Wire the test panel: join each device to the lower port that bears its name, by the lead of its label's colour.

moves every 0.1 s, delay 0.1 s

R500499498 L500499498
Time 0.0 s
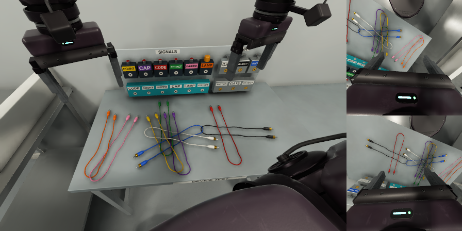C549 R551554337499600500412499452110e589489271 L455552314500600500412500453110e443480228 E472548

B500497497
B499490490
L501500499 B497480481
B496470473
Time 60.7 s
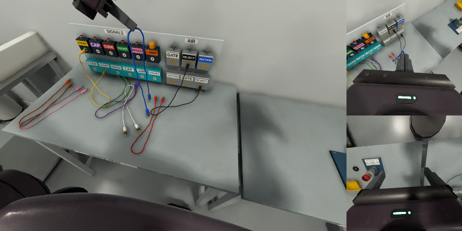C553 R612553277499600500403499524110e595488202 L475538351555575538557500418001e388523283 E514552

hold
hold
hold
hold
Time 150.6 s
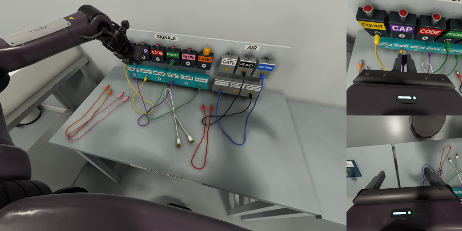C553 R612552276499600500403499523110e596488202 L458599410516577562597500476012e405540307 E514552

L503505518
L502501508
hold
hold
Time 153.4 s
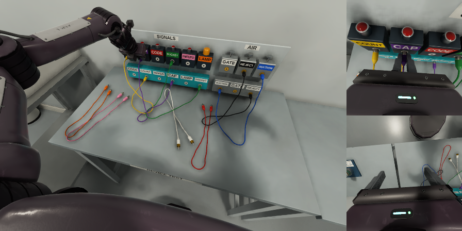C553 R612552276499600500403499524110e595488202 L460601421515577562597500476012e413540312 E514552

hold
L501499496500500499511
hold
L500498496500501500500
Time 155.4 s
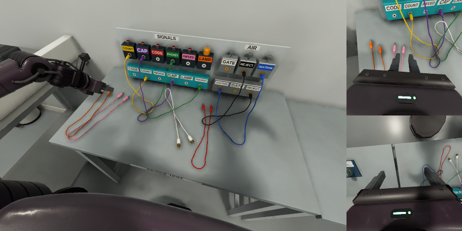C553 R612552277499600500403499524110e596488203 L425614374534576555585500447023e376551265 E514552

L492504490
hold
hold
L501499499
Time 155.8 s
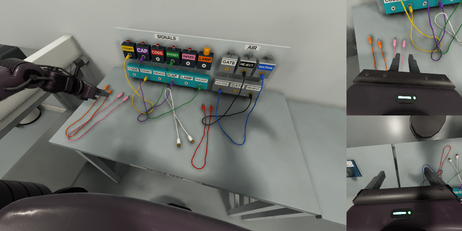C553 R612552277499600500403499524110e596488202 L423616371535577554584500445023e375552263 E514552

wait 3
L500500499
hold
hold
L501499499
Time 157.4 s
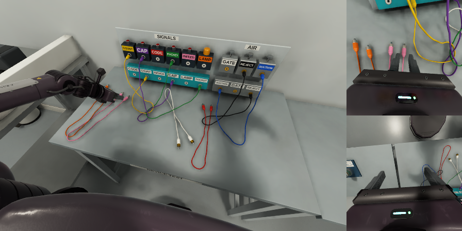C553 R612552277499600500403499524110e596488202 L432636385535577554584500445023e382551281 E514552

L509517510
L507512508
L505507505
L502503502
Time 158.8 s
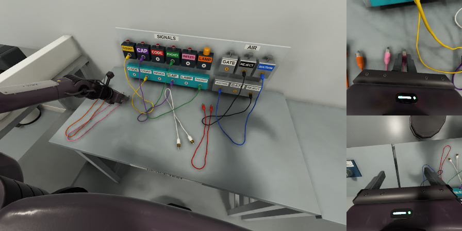C553 R612552276499600500403499524110e596488202 L435642391535577554584500446012e387552290 E514552

L494462489500497500500
L493452487500497500500
L494447487500497500500
L498447489500495500500
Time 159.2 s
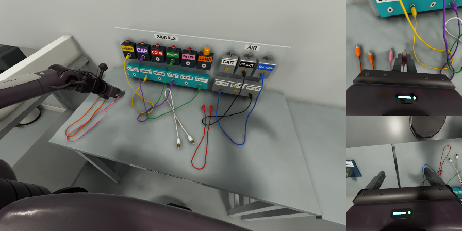C553 R612552276499600500403499524110e596488202 L433625386533576556586500449012e381549280 E514552

L513452496500493500500
L529459504499492500500
L542470511499492500500e518485531
L548479514500492501500e524482537
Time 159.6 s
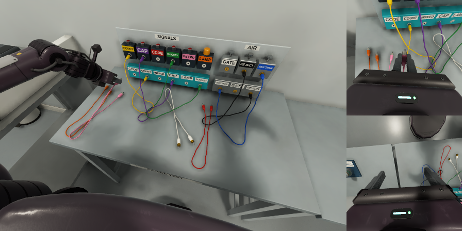C553 R612552277500600500403499524110e596488203 L441605387528576558591499458012e384545285 E514552

L549482516501491501500
L549485516501491500500
L547491520500492500500
L544499526500494500500
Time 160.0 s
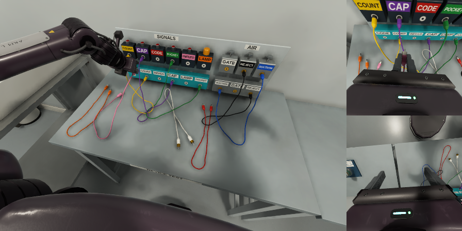C553 R612552276499600500403499523110e596488202 L459599393520576561595500469012e393540297 E514552

L536512531
L527525533501499500500
L517538526e531512519
L508547515
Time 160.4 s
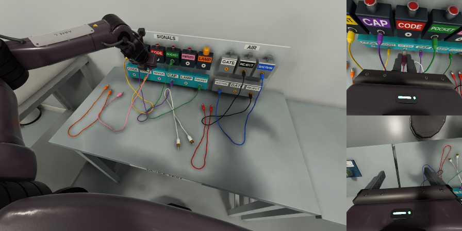C553 R612552276499600500403499524110e595488202 L477606408516577562597500475012e414541313 E514552

L502549506
L498547501
L498537501500500499500
L500525502
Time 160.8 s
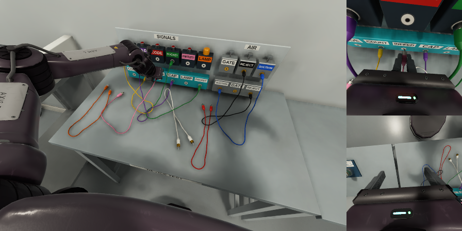C553 R612552276499600500403499524110e595488201 L479625411516576563597500475012e418548315 E514552

L500511501500500500500
hold
L499499499
hold
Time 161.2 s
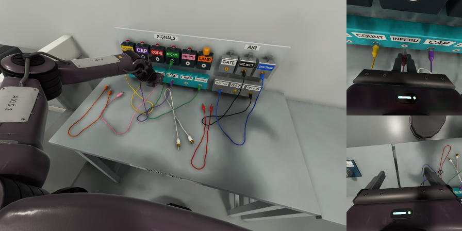C553 R612552276499600500403499524110e595488201 L479632412516576562597500475012e420552316 E514552

hold
L500500502
L500500505
L501499507
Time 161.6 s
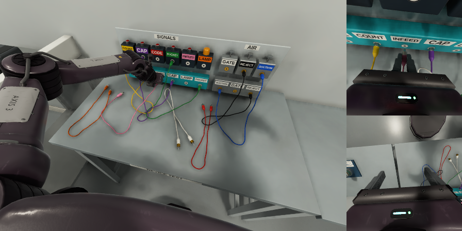C553 R612552276499600500403499524110e595488202 L479632413516576562597500475012e421552316 E514552

L502498507
L502499508
L502499510
L503499514
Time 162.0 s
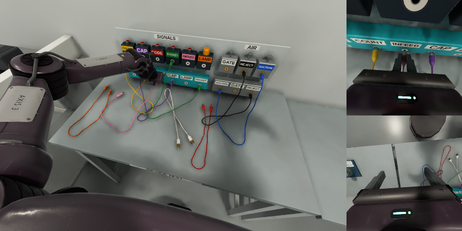C553 R612552276499600500403499524110e595488202 L479632416516577562597500475012e425553318 E514552

L504499519501499500500
L504499516
L502498514
L500498506
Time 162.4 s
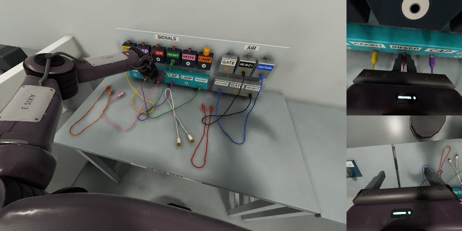C552 R612552277499600501403499524110e596488205 L480633420515578560597500475012e429554321 E514552

L498498497
L499498496
L500498496
L500498497
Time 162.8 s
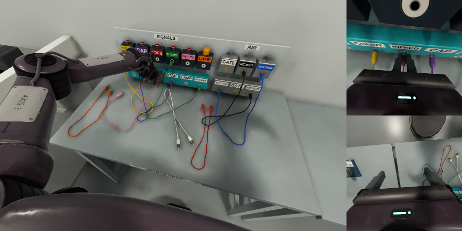C553 R612553277499600500403499524110e595488202 L479632416515577562597500476012e424553317 E514552

hold
L500498497500500500511
hold
hold
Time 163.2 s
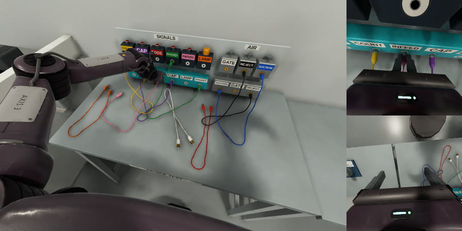C553 R612552276499600500403499524110e595488201 L479632416515577562597500476012e424553317 E514552

hold
hold
hold
L499498498
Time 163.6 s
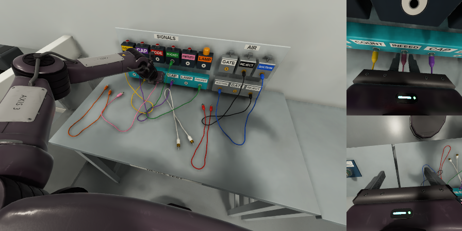C553 R612552276499600500403499524110e595488202 L479632416515577562597500476023e424553318 E514552

L497491492
L495482483
L492474471e475484490
L489470461e468484484
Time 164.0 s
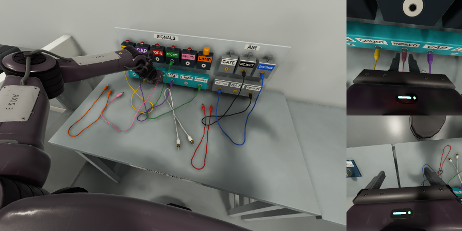C553 R612552276499600500403499523110e595488201 L478627411515577562597500476023e416548314 E514552

L488469457e467486481
L488470456500500500500e469486479
L488470457
L485473458500501500500
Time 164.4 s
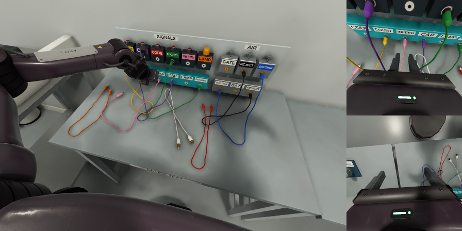C553 R612552276499600500403499524110e595488202 L473613393516576563597500476023e401542305 E514552

L473478465500504500500
L459487474499507500500
L451498485499509500500
L447505495500511500500
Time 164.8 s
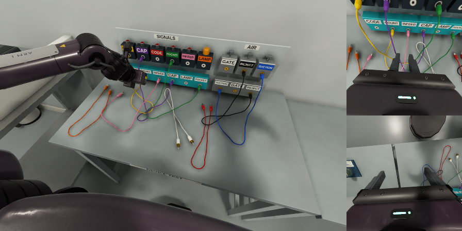C553 R612552276499600500403499524110e595488202 L459605379520576561595500468023e385544288 E514552

L447508499500511500500
L447508500500511500500
L448507499500511500500
L447507498500511500500
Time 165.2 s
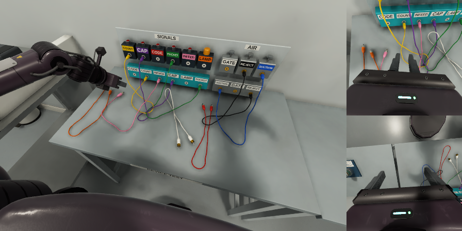C553 R612552277499600500403499524110e596488202 L439609379529576558589500455023e379549276 E514552

L449507499500511500500
L452507499500510500500
L462505499500508500500
L475502499500506501500
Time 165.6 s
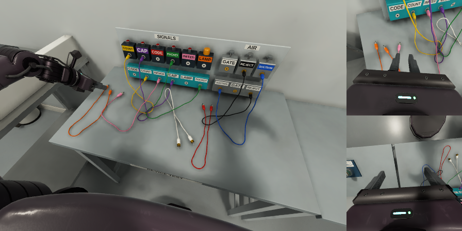C553 R612552277499600500403499524110e596488202 L414613379540576551580499440023e376551269 E514552

L488500499
hold
L501499498500500500500
hold
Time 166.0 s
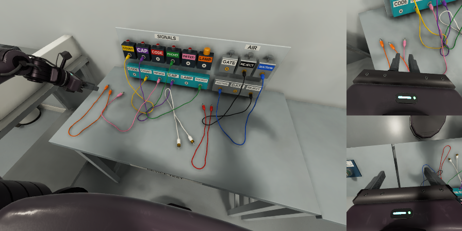C553 R612552277499600500403499524110e596488202 L409613379541576550577500436023e376551269 E514552

hold
L505507504
L510515510
L514522516
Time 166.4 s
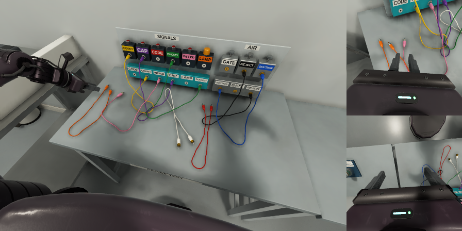C553 R612552277500600500403499524110e596488203 L411617381541576550577500436023e378550272 E514552

L517528519e510497526
L519532520e514497530
L519531521e517500532
L518530519e517507531
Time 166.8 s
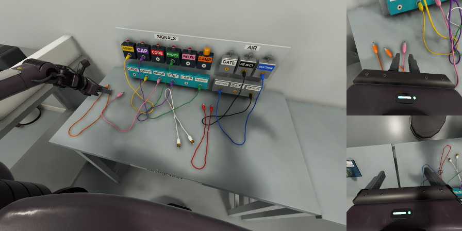C553 R612552277500600500403499523110e596488202 L419631390541577549577500436023e383550284 E514552

L516527517e518508527
L512520512e515506520
L509513509e512506514
L507511506
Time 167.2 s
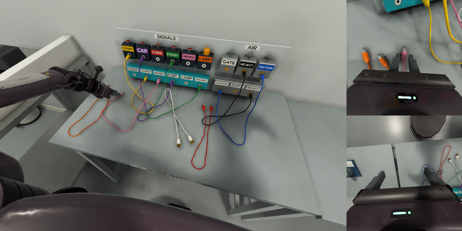C553 R612552276499600500403499523110e596488202 L424641397541577549577500436023e389553293 E514552

L506509505
L503505503
hold
L501500499500500500477
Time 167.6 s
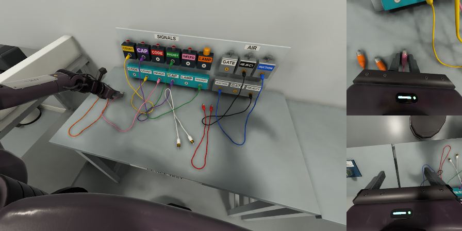C553 R612552277499600500403499524110e596488202 L425643399541576550577500436023e391554296 E514552

hold
hold
hold
hold
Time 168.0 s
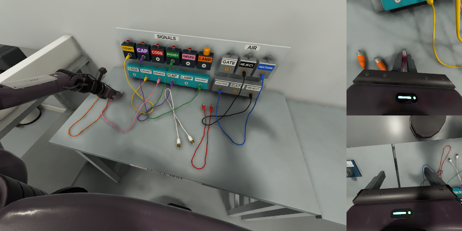C553 R612552277499600500403499524110e596488202 L425643399541576550577500437013e391554295 E514552

hold
L500494498
L498484495500499500500
L495470493500498500500
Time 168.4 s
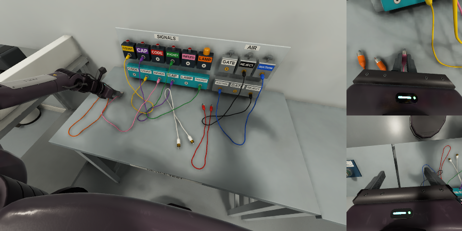C553 R612552276499600500403499524110e596488202 L425642398541576550577500437013e391554295 E514552

L492458490500497500500
L491452488500496500500
L492451487500496500500
L498451488500496500500
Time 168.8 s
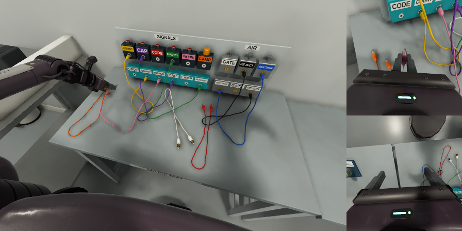C553 R612552276499600500403499524110e596488202 L421621393538576553581500441013e383549284 E514552

L507453489499495500500
L522461491499494500500
L538473494500494501500
L548483497500494501500
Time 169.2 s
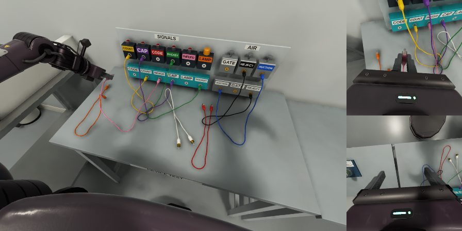C553 R612552277500600500403499524110e596488202 L430605390533577555586500449013e382547281 E514552

L551488498500494500500e512489519
L551492498500495500500
L550492498500495500500
L551492497500495499500
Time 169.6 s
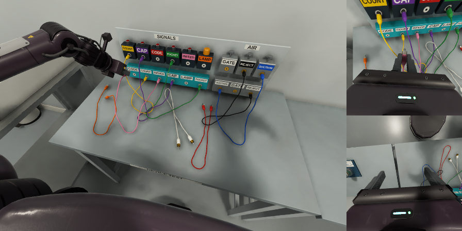C553 R612552277499600500403499524110e596488202 L452601390528577558590500456013e387542290 E514552

L551491498500495499500
L551492498500495500500
L550492498500495500500
L550492498500495500500e538487529
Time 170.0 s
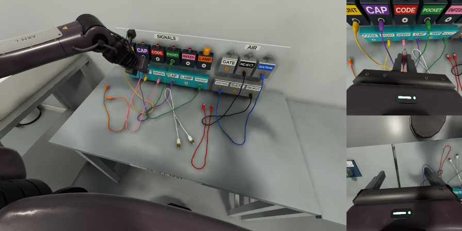C553 R612552276499600500403499524110e596488202 L475597389524577560593500463013e399538302 E514552

L550492498500494500500e542486527
L550492499501494500500e546490526
L550492498501495500500e547491522
L548497502500496500500
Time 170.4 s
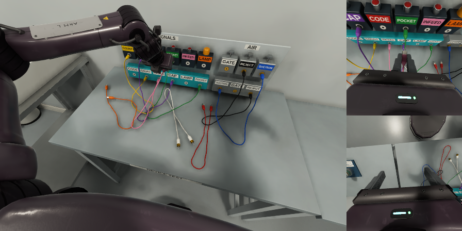C553 R612552276499600500403499524110e595488202 L495595389519577562596500471013e413534311 E514552

L545505510500496500500
L537512517
L526515521
L515513522
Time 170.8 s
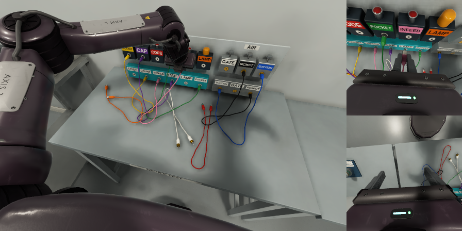C553 R612553276499600500403499524110e595488202 L513598395516577562597500475013e434533318 E514552

L507508519
L503503512
L500500504
hold
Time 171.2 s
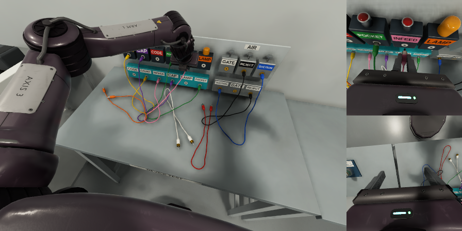C553 R612552276499600500403499524110e595488201 L517601402516577562597500475013e443537320 E514552

hold
hold
hold
L498499500
L497499500
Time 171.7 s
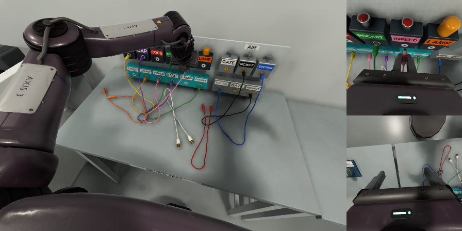C553 R612552276499600500403499524110e595488202 L517601402516577562597500475013e443537320 E514552

hold
hold
hold
L499499501
L500499504
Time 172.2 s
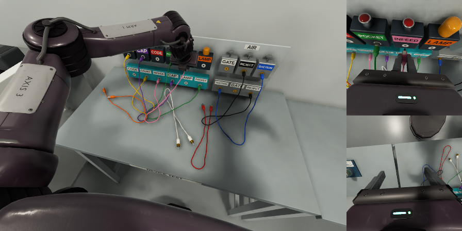C553 R612552276499600500403499524110e595488202 L517601403516577562597500475013e443537320 E514552

L501499506
L501499507500499500500
L502499507
L501499510
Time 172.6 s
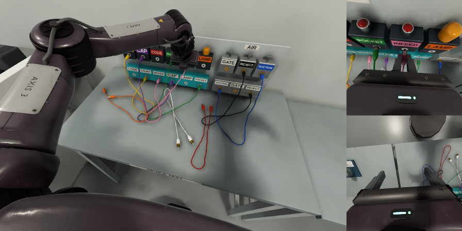C553 R612552276499600500403499524110e595488202 L518601405516577562597500476013e445537320 E514552

L502499516
L503499520
L503499518
L502499515
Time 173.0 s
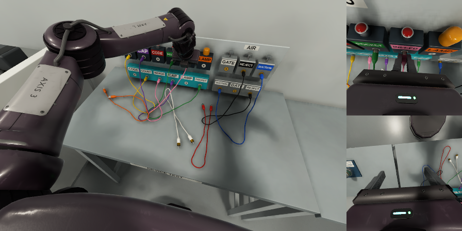C552 R612552277499600501403499524110e596488205 L519601410515579560597500475012e452538323 E514552

L499499506
L497498498
L497498496
hold
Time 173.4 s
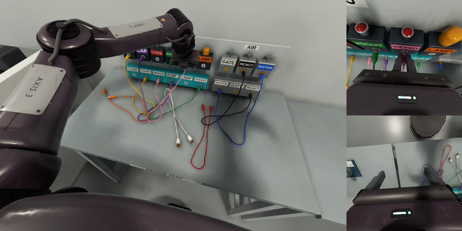C553 R612553277499600500403499524110e595488202 L518601407515577562597500476011e447537320 E514552

L498498496
hold
L498498496500500500511
hold
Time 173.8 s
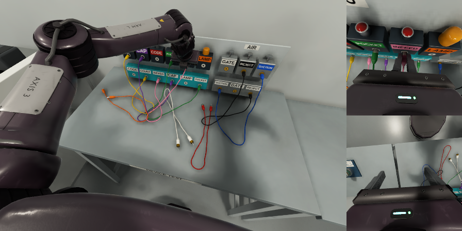C553 R611552276499600500403499524110e595488201 L518601406516577562597500476013e446537320 E514552

hold
hold
L498498497
L496492493
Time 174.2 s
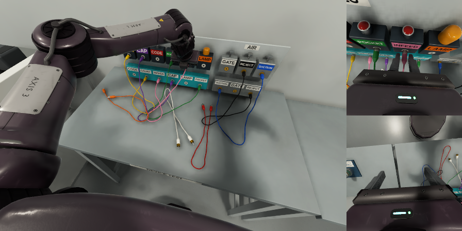C553 R612552276499600500403499524110e595488202 L518601406516577562597500476023e446537320 E514552

L492484486
L480480480500497500500
L466481477500494500500e471487494
L455492481500491500500
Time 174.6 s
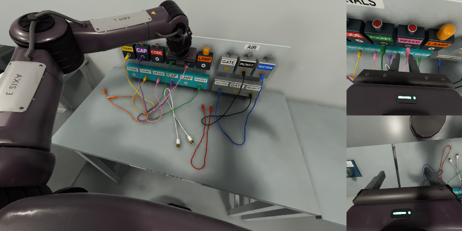C553 R611553276499600500403499524110e595488201 L509593398513577563598500480023e435532318 E514552

L450503488500489500500
L448509492500489500500
L448510492499489500500
L448510492499488500500
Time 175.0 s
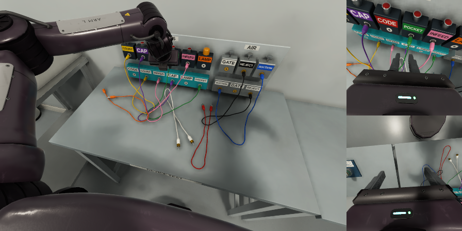C553 R612553276499600500403499523110e595488202 L487596394502577564600500497023e421534314 E514552

L448509492500488500500
L449509491500489500500e475503488
L448509491500489500500
L449509492500488500500
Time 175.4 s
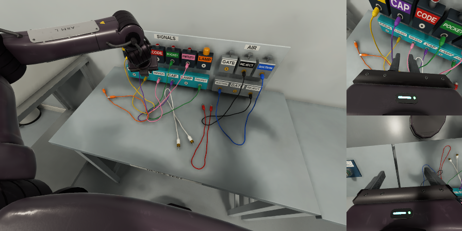C553 R612552276499600500403499524110e595488202 L464600390491577564599499514023e408536308 E514552

L449509492500488501500
L449509492500489501500
L449509492500489500500
L449509492500489500500
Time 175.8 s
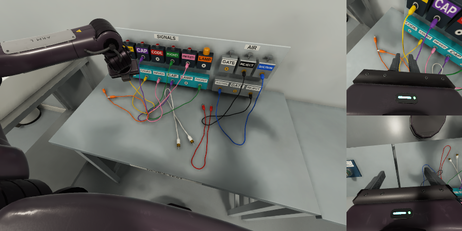C553 R612552276499600500403499524110e595488202 L445604388481577561596500530023e400538303 E514552

L449509492500488500500e483505484
L449511493500489500500e485503485
L451513496500490500500e486507485
L456520503500491500500e492509492
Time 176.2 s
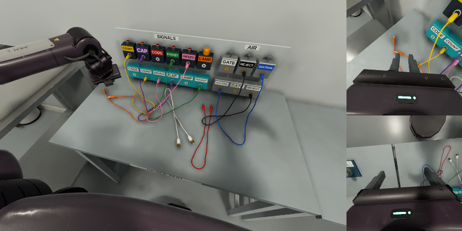C553 R612552276499600500403499524110e596488202 L419610385470577557588500547023e389542293 E514552

L462528511500493500500
L472533519
L481533522
L488527519
